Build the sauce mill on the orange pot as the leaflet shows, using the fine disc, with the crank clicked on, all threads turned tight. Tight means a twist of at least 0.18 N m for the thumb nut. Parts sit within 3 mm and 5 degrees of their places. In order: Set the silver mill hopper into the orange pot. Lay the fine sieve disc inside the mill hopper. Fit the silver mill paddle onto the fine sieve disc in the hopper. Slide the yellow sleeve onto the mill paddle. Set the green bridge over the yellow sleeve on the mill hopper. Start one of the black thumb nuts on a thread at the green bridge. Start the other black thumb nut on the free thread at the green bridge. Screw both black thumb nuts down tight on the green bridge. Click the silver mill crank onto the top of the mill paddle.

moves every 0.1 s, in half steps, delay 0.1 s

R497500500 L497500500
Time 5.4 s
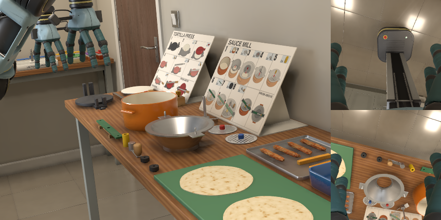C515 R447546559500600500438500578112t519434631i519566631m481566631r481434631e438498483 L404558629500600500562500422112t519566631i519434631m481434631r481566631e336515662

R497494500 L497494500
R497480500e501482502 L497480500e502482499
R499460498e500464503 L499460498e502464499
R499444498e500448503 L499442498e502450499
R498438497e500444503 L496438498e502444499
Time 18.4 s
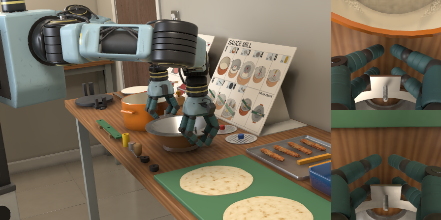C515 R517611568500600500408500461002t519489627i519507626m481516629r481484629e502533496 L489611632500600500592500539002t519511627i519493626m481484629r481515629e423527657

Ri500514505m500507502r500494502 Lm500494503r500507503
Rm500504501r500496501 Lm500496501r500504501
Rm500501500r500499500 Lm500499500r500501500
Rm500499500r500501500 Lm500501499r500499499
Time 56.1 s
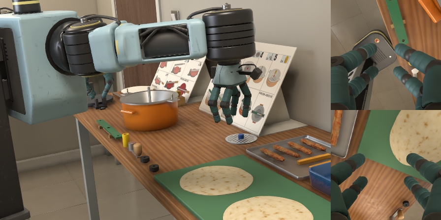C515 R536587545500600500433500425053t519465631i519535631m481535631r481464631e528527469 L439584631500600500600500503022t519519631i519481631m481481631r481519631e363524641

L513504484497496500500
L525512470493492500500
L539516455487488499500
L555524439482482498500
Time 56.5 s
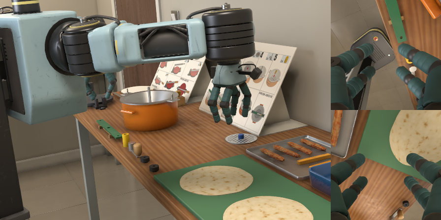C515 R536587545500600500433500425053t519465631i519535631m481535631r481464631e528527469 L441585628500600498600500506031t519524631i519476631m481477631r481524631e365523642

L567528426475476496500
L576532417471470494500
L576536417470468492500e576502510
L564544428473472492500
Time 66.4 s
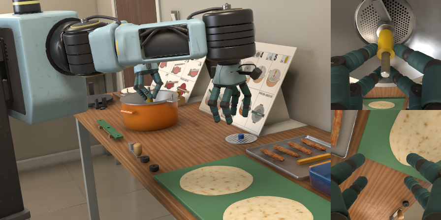C515 R536587545500600500433500425053t519465631i519535631m481535631r481464631e528527469 L479598664510596472594500533016t519516630i519484630m481495631r481506631e408530643

Lt500495499i500509497m500509496r500490496
Lt500498500i500503499m500503499r500497499
L498500497t500501500i500499500m500499500r500501500
Lt500503500i500497500m500497500r500503500
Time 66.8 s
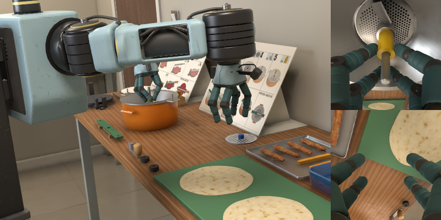C515 R536587545500600500433500425053t519465631i519535631m481535631r481464631e528527469 L479599664510596472594500533018t519517631i519483631m481494631r481506631e408531643

Lt500505500i500495500m500495500r500505500
Lt500510500i500490500m500484500r500515500
Lt500505500i500494500r500514500
Lt500501500i500499500
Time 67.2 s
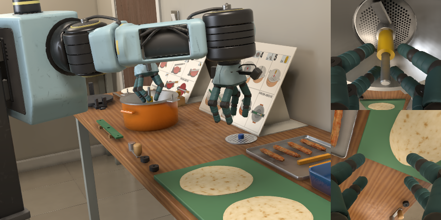C515 R536587545500600500433500425053t519465631i519535631m481535631r481464631e528527469 L479599664510596472594500533032t519525631i519476631m481484631r481516631e408531643

hold
hold
R488502501500492500500t500512500i500488500m500488500r500512500 L499488498r500501500
R477504502500480500500 L499476498
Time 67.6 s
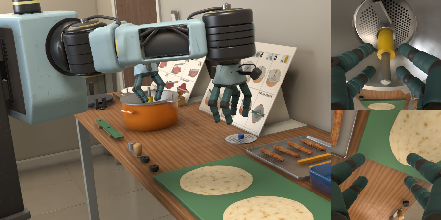C515 R536587545500600500434500425052t519466631i519534631m481534631r481465631e528527469 L479599664510596472594500533031t519524631i519477631m481477631r481523631e408531643

R457510506500460500500t500512500i500488500m500488500r500512500 L499456498
R441512507500440500500t500503499i500496499m500496499r500505499 L496438498t500501500i500498500m500498500r500502500
R428516509500420500500t500508498i500489497m500489497r500512497 L496424498
R421518509500404500500t500503499i500497499m500497499r500504499 L490420497503500500500
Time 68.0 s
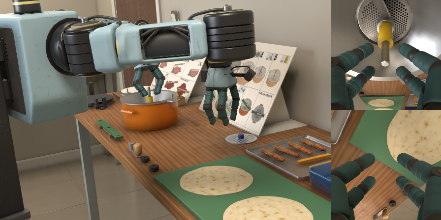C515 R530589546500600500453500412028t519478631i519522630m481522631r481477631e528528469 L479592664510596473594500533032t519524631i519476631m481476631r481524631e407529643

R419518510500396500500t500507498i500490497m500490497r500511497 L468428493506498501500e460460506
R421518509500392500500t500501500i500499500m500499500r500502500 L442446487510498500500
R425516509500390500500t500505499i500492498m500491498r500509497e505500524 L409470481513496501500
R425516509500390500500t500496502i500505503m500504503r500495502e505498528 L385494476514496500500
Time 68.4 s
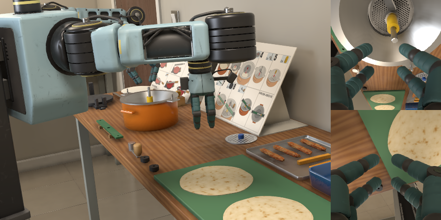C515 R517592548501600500509500400015t519484629i519515629m481515629r481486629e529529472 L474581664510597477594499534034t519525631i519475631m481475631r481525631e401523644

R428514509500390500500 L371508473516496498500
R430516508501390502500m500506502 L368514473517496500500
R433516508501390502500 L370524472520494501500
R433516508501390502500i500501500 L376536473520494501500
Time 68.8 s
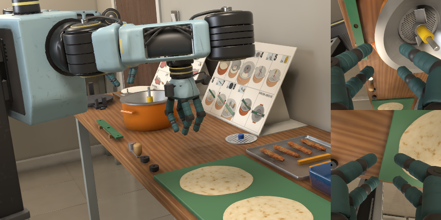C515 R505594550501600500566500425022t519481631i519519631m481518631r481482631e529529477 L454582660511598487593494536034t519525631i519475631m481475631r481525631e378522645

R430516508500392500500m500501500 L391560474521494502500
R428518509500392500500 L409580479521494502500
R425520509500392500500e500502556 L438592485518496502500
R428524509500392500500 L463590489513496501500
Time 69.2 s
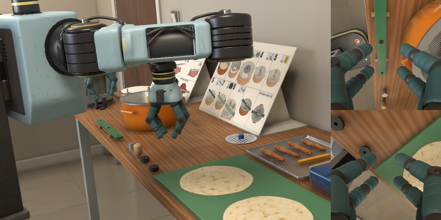C515 R494597552501600500597499477023t519481631i519519631m481519631r481481631e530531484 L437592657511599499592490539034t519525631i519475631m481475631r481525631e358528639

R439530507500400500500 L483572493508498501500
R453538503501412502500 L493550493
R471538501501432502500 L497528495503500500500
R484534499501454502500
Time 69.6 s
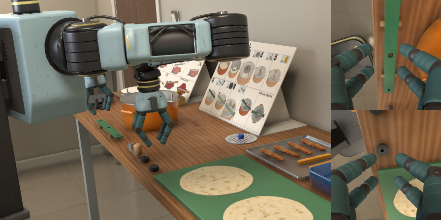C515 R484603553500600500594499535023t519481631i519519631m481519631r481481631e529532494 L434604657511599504591488539034t519525631i519475631m481475631r481525631e355531638

R493522497500474500500
hold
hold
hold
